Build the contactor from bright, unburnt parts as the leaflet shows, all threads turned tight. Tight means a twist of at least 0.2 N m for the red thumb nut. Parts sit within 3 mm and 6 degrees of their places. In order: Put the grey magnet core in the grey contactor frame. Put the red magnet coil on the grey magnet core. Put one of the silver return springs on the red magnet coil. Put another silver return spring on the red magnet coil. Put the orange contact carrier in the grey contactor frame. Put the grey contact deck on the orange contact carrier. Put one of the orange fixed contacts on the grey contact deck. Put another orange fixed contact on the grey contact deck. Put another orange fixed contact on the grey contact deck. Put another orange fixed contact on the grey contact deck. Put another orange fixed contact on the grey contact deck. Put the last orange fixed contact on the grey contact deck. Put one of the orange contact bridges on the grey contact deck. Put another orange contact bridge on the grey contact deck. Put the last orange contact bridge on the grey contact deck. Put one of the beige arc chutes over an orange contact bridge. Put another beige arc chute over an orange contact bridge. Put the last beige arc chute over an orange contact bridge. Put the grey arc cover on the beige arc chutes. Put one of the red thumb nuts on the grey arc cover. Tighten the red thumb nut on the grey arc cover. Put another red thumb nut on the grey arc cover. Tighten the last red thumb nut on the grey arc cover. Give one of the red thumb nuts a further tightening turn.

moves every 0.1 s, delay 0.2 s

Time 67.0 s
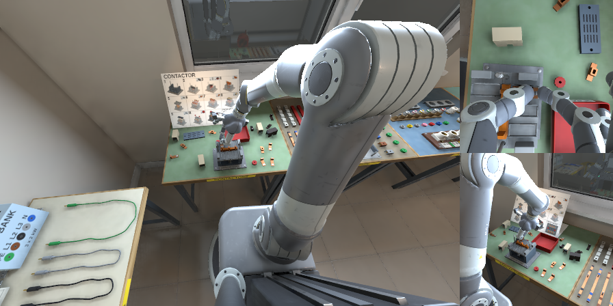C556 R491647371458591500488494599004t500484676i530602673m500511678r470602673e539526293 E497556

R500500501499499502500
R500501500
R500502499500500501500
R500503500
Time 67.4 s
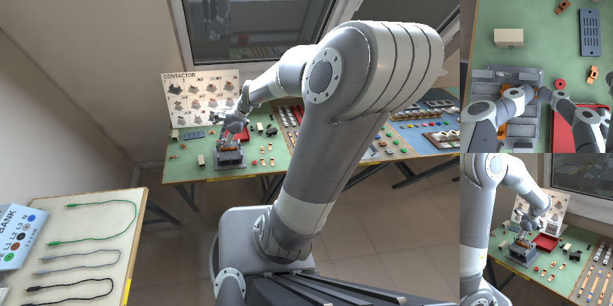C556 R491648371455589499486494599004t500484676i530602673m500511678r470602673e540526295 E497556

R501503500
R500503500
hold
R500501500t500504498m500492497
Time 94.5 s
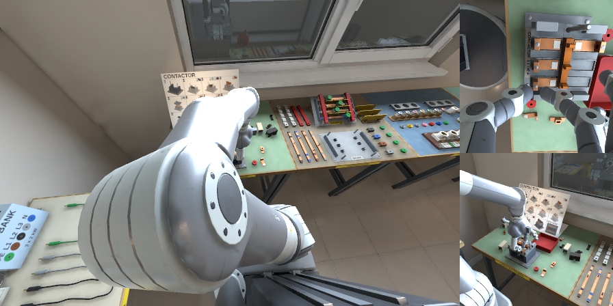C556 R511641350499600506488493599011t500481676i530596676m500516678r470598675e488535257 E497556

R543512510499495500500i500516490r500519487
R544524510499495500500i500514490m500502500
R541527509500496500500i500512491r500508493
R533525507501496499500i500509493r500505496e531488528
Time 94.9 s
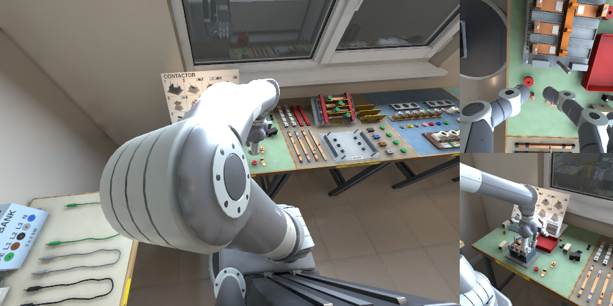C556 R528642353498600505481494598019t500478676i530615665m500520678r470620662e493532267 E497556

R525522506501497499500e527491522
R521521504501497499500i500502498r500502498e523494521
R517522503e518497520
R511522503i500501499
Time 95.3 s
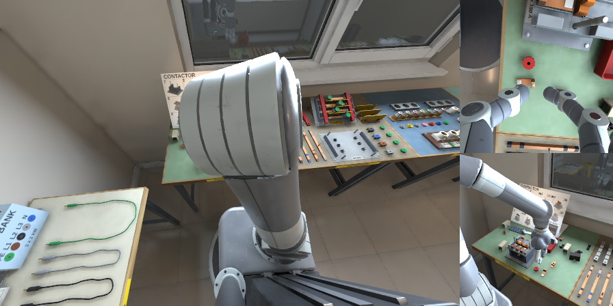C556 R540653356498600505476494597019t500478676i530624658m500520678r470624657e506527279 E497556

R505516501
R501507500
hold
R500500500
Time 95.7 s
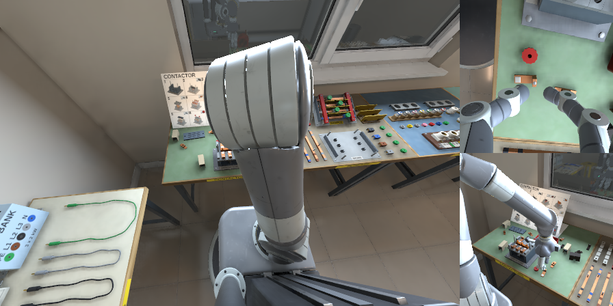C556 R543660356498600506475494597019t500478676i530625657m500520678r470624657e508528285 E497556

hold
R500502500
R500506500
R500511501
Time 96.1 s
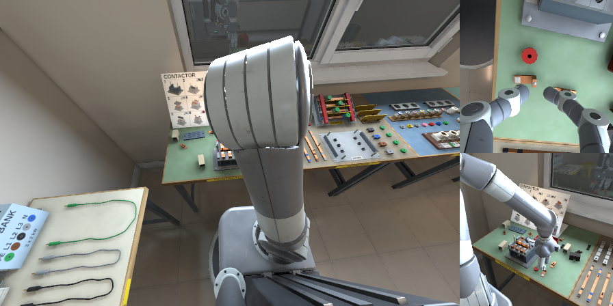C556 R543660356499600506475494597019t500478676i530625657m500520678r470624657e508528285 E497556

R501515501500499500500
R501515500t500505500m500495500
R500513500
R500509500t500505500m500495500
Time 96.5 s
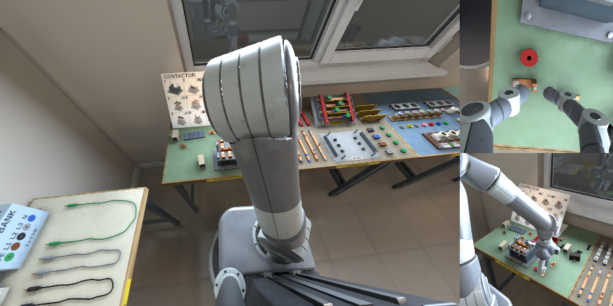C556 R544666357498600506475494597018t500478676i530625657m500520678r470624657e507530291 E497556

Rt500505500m500495500
Rt500505500m500495500
R500501500t500505500m500495500
Rt500501500m500499499
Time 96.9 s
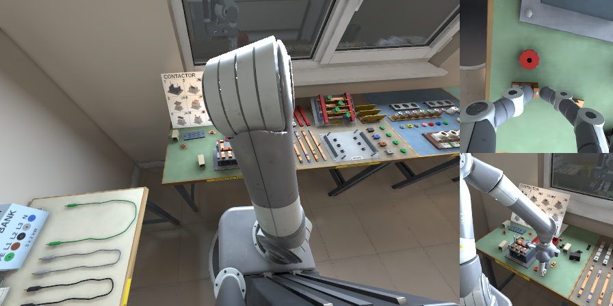C556 R544669357498600506475494597006t500484676i530625657m500514678r470624657e507531293 E497556

Rt500503499i500498502m500493497r500498502
Rt500506497i500493506m500488494r500494505
R500497500t500508496i500493506m500485493r500493506
R500491500i500492506r500492506
R500480501t500509496i500492506m500486494r500492506
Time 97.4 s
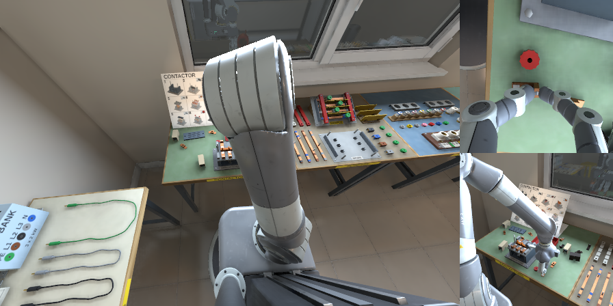C556 R544668356499600506475494597003t500486675i530620661m500512677r470620661e507530292 E497556

R499468501500501500500i500492506r500492506e506491475
R497463500500502500500i500492505r500492505e511490470
R494464501t500508497i500492505r500492505e509492472
R493466502499502500500i500492505r500492505e491500479
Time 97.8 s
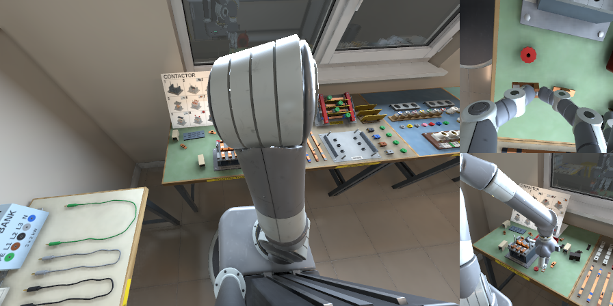C556 R543656357498600507476493597003t500486675i530611668m500512677r470611668e511526281 E497556

R485465505499502500500i500492505r500492505e475506484
R473464509499502500500i500492505r500492504
R464468512499503500500i500494503r500493504
R458476514500503500500
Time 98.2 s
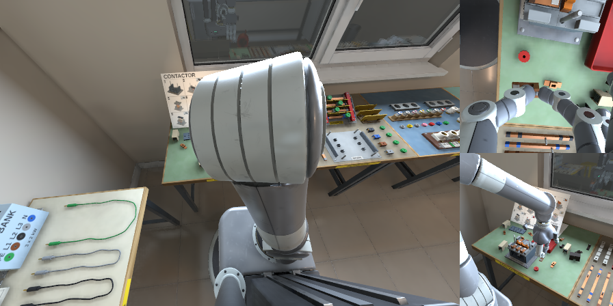C556 R536640359498600506479493598003t500486675i530601674m500512677r470601673e504527273 E497556

R454483515500502500500r500496502
R452487515499502500500i500498501r500498501
R453494516500503501500
R454504515500503501500
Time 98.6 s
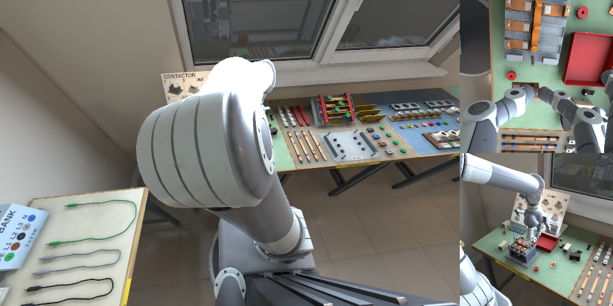C556 R516631366499600506483494598003t500486675i530597675m500512677r470596676e494532271 E497556

R462518512e475516510
R474532509500502500500
R487535505
R497529501501501501500
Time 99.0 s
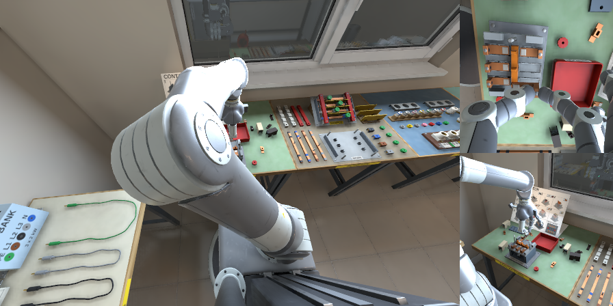C556 R500639371500600505486495599003t500486675i530596676m500512677r470596676e483538275 E497556

R501518499
hold
hold
R501500500
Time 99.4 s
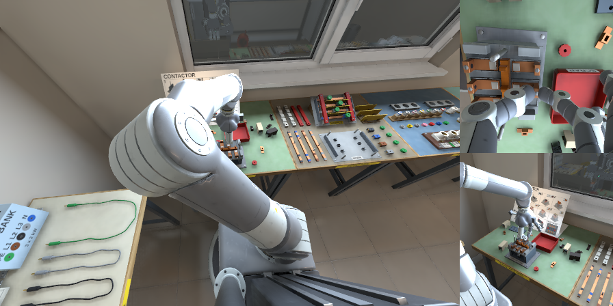C556 R498647371499600506487494599003t500486675i530596676m500512677r470596676e480541278 E497556

hold
hold
R501500500500499500500
R501501500
R500502500
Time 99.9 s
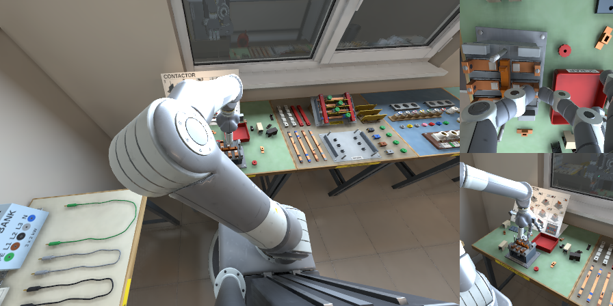C556 R498647372499600506487494599003t500486675i530596676m500512677r470596676e481541278 E497556

R500503500
R500504500
R500503500
R500501500
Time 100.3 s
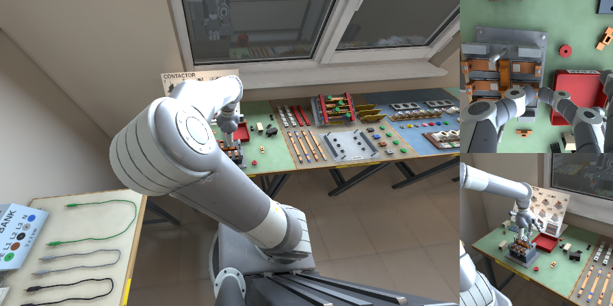C556 R499648372499600506486494599003t500486675i530596676m500512677r470596676e480541278 E497556

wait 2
Rt500506498m500490497r500499500
Rt500502499m500497499r500499500
R500499500t500499500m500501500r500501500
R500498500t500498500m500502500r500501500
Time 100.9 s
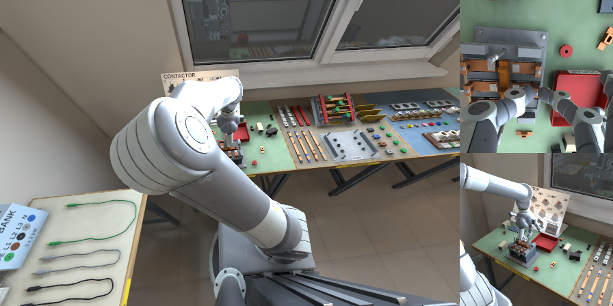C556 R498649372499600506487494599003t500486675i530596676m500512678r470595676e480541279 E497556

R500490500t500496500m500503500
R502483502500501500500
R507485511500509499500i500508496m500503500r500508496
R512491522500519497500t500499500i500517490m500501500r500516491e481518517
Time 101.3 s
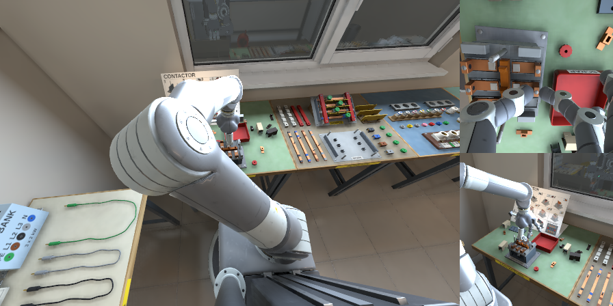C556 R498646372499600506487494599009t500483675i530596676m500515678r470596676e482540277 E497556

R514497527499531495500i500521487m500501500r500517490e469531525
R513501526499540494500i500519487r500514490e467539531
R513502526498543494500i500513490r500511491e473542537
R513503527497543495500i500508493r500511491e482542542
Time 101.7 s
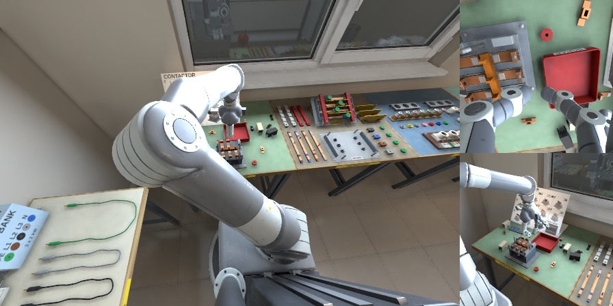C556 R504643381507600504523494597012t500481675i530613666m500516678r470611668e471552288 E497556

R515503527497543495500r500509493e492539547
R515503527496543496500e502535550
R514503526495543497500e512531552
R515504526494543498500i500501499e521528552
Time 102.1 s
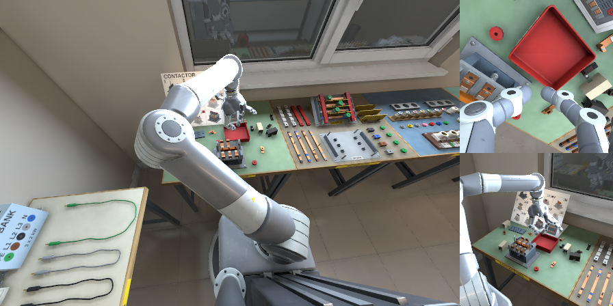C556 R510643392514599492579494562012t500481675i530623658m500517678r470624658e467570309 E497556

R515504526494543499500e529524551
R516503527495543500500e535521548
R516503526495543502500e539519544
R516504525495543503500
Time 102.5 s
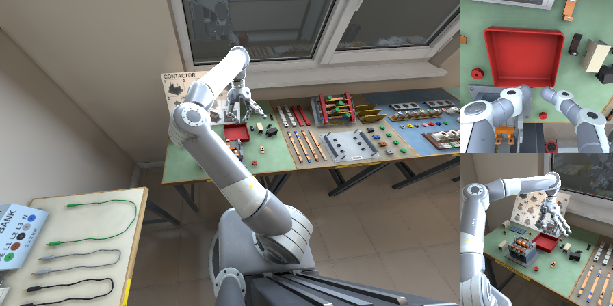C556 R516645404507597475600493499012t500481675i530624657m500517678r470625657e479581331 E497556

R516505525495543504500e544510532
R516507524495543505500e544503525
R516508523497544505500e535502518
R514511521498543505500e524505513
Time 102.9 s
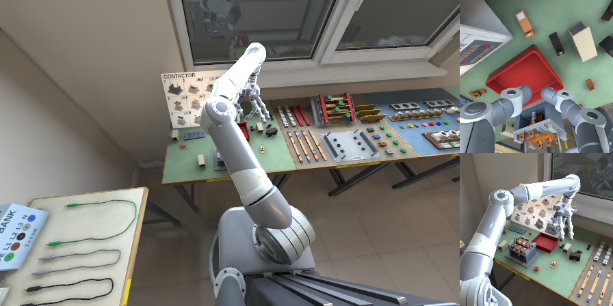C556 R523647415484594470578493438012t500481675i530625657m500517678r470625657e498586346 E497556

R511516517499539506500e511511508
R509520513500533506500
R505520507500521503500
R501518503501509501500
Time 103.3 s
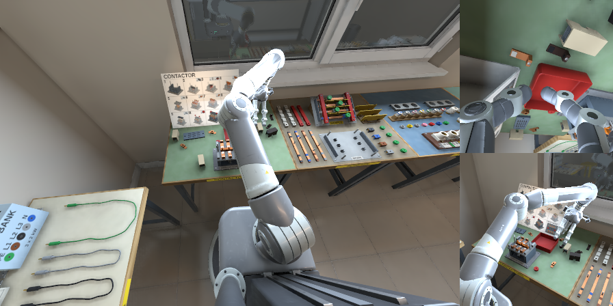C556 R529654424461591483527493404012t500481675i530625657m500517678r470625657e505592351 E497556

R499511501501503500500
hold
R501499499
hold
